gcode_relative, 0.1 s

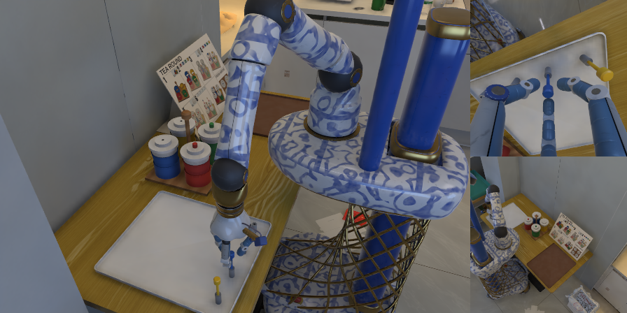R 204 426 819, 1 0 -100, 78 62 1, 29, tips 0 -23 146, 20 11 147, -20 11 147. Base. Camera -36 970 1558, 30 -74 -60, -93 -37 -1

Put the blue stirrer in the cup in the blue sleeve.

G91 G1 X0.0 Y0.0 Z0.0 A0.0 B0.0 C0.0 S27.5
M100 (thumb) 0.0 2.2 0.0
M100 (index) -3.0 -0.9 0.0
M100 (middle) 1.8 -1.3 0.0
